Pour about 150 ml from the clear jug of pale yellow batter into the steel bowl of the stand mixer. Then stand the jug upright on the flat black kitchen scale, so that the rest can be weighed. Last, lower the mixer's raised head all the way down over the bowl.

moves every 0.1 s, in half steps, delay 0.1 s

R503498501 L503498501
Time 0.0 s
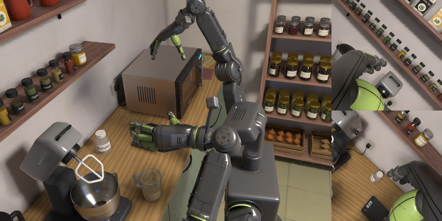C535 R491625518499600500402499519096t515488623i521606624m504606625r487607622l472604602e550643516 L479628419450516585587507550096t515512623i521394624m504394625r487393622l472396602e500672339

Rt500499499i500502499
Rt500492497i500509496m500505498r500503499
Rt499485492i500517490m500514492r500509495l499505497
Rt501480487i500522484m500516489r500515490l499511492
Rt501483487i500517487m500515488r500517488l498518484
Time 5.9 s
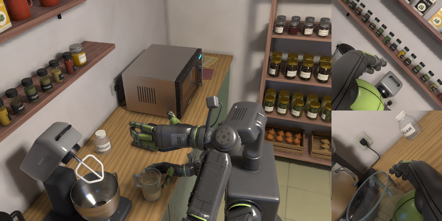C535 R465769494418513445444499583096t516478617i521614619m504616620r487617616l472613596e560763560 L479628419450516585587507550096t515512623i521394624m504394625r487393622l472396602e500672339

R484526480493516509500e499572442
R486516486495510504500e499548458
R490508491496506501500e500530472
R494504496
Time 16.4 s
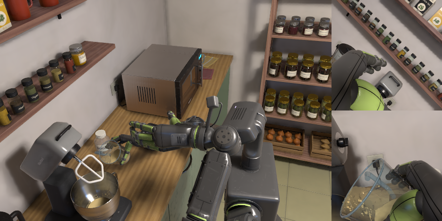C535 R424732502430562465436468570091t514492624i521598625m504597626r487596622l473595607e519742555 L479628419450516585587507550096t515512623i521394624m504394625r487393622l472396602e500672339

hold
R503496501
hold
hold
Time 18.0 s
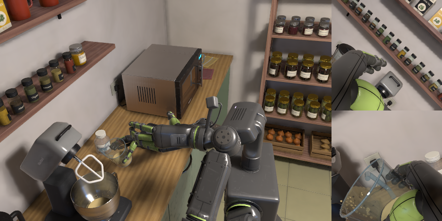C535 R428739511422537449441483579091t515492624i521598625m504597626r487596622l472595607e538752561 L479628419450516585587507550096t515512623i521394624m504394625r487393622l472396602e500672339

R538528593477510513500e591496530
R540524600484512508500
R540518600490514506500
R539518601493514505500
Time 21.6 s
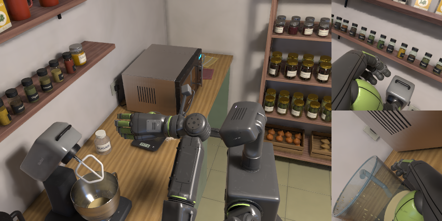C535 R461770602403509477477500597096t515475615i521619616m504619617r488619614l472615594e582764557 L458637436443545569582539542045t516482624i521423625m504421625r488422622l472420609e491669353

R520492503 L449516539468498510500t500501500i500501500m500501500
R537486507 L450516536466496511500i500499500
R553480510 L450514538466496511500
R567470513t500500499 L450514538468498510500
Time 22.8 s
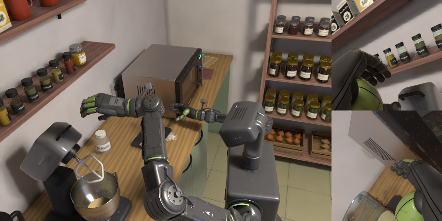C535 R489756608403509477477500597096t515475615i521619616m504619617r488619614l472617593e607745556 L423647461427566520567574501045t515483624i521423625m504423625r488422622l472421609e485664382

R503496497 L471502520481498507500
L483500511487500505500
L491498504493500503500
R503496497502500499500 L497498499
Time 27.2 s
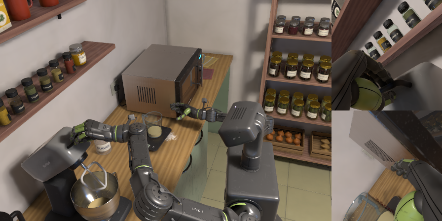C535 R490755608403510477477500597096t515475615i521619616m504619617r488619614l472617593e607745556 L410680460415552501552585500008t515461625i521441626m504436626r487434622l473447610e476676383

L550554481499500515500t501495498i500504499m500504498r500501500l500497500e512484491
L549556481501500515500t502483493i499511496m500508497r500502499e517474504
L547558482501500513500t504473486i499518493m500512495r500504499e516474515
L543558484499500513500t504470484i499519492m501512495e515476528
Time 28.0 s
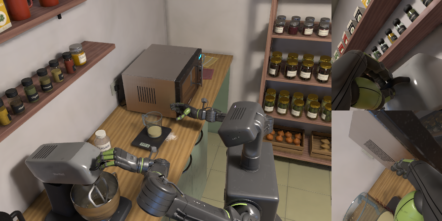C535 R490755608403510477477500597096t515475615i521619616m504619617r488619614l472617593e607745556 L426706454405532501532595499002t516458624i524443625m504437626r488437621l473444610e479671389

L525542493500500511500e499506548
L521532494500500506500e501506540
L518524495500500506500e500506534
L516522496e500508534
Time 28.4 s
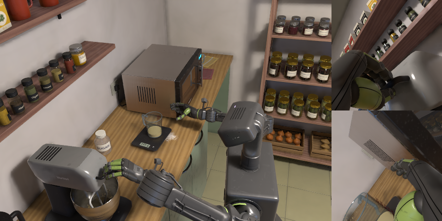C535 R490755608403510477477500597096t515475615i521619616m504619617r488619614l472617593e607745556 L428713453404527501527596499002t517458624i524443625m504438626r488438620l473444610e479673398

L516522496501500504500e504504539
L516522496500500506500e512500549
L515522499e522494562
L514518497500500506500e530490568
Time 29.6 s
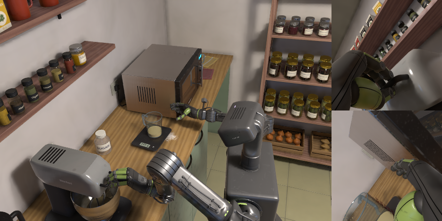C535 R490755608403510477477500597096t515475615i521619616m504619617r488619614l472617593e607745556 L430722452402519501519598500002t517457623i527443625m504437626r488438621l473444610e485672416

L512500498t500501500i499499500m500499500r500499500l500499500
L510498498t500503500i501497500m500497500r500496500l500496500
L508496499t500505500i501497499m500496499r500495500l500494500
L506494498t499521500i499487499m500487499r500483501l499483500
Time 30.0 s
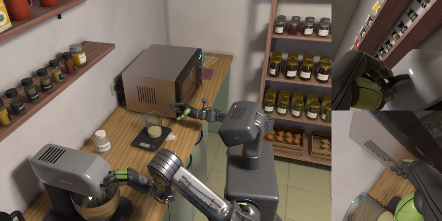C535 R490755608403509477477500597096t515475615i521619616m504619617r488619614l472617593e607745556 L431722452402520501520598500010t517461624i527438626m504434626r488435621l473440610e486671416

L504494499t499533500i496473498m500475499r500476501l500478501
L506494500t499539501i498466500m500469500r500467501l498470498
L517494500t499533500i497468499m500476501r500475500l500470493e520488518
L533486498i498482499m500483499r500483499e541476534
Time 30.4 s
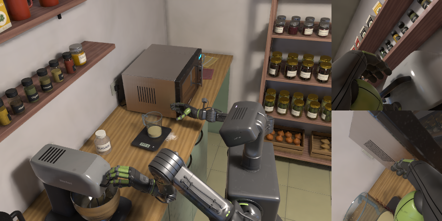C535 R490755608403510477477500597096t515475615i521619616m504619617r488619614l472617593e607745556 L433721452402520501520598500085t516501625i524402626m504402626r488401623l471406608e487670417

L546476497t499511498i497493499m500492499l501489494e551466532
L551458498e549458511
L548448497e541456489
L536450495e530462478
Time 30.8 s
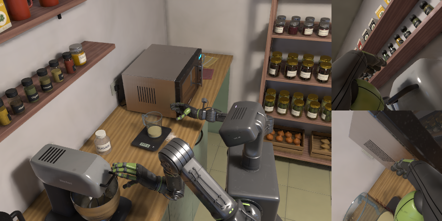C535 R490755608403509477477500597096t515475615i521619616m504619617r488619614l472617593e607745556 L443713452402520501520598500096t515512623i521394624m504394625r488394622l472399604e497661419

L526458496e521472477
L518470497e514482482
L512480498
hold
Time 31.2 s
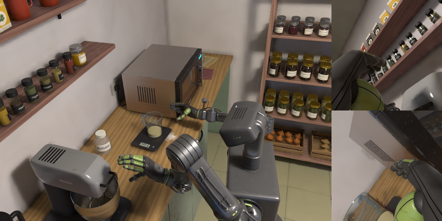C535 R490755608403509477477500597096t515475615i521619616m504619617r488619614l472617593e607745556 L447707452402520501520598500096t515512623i521395624m504394625r488394622l472399604e501657414

hold
hold
hold
hold
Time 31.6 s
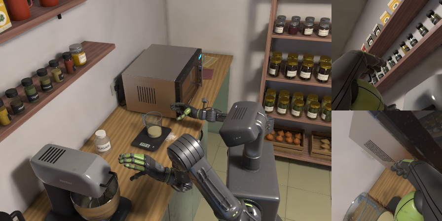C535 R490755608403509477477500597096t515475615i521619616m504619617r488619614l472617593e607745556 L448706452402520501520598500096t515512623i521395624m504394625r488394622l472399604e501657414

L499498498
hold
L499498498
hold
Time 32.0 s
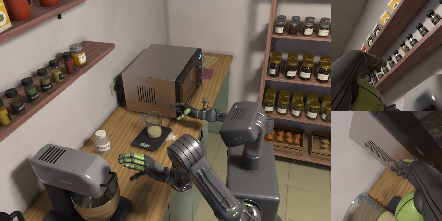C535 R490755608403509477477500597096t515475615i521619616m504619617r488619614l472617593e607745556 L447706452402520501520598500096t515512623i521395624m504394625r488394622l472399604e501657414

hold
hold
hold
hold
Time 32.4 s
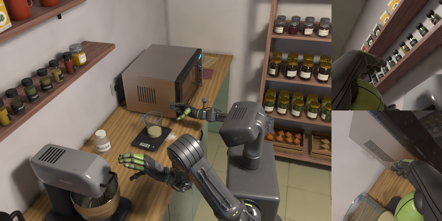C535 R490755608403509477477500597096t515475615i521619616m504619617r488619614l472617593e607745556 L447706452402520501520598500096t515512623i521395624m504394625r488394622l472399604e501657414

hold
hold
hold
hold
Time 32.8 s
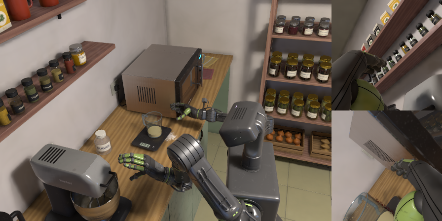C535 R490755608403509477477500597096t515475615i521619616m504619617r488619614l472617593e607745556 L447706452402520501520598500096t515512623i521395624m504394625r488394622l472399604e501657414

hold
hold
hold
hold
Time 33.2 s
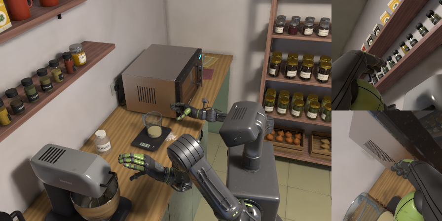C535 R490755608403509477477500597096t515475615i521619616m504619617r488619614l472617593e607745556 L447706452402520501520598500096t515512623i521395624m504394625r488394622l472399604e501657414

hold
hold
hold
hold
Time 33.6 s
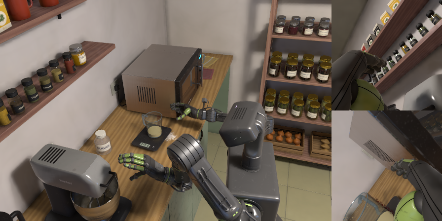C535 R490755608403509477477500597096t515475615i521619616m504619617r488619614l472617593e607745556 L447706452402520501520598500096t515512623i521395624m504394625r488394622l472399604e501657414

done
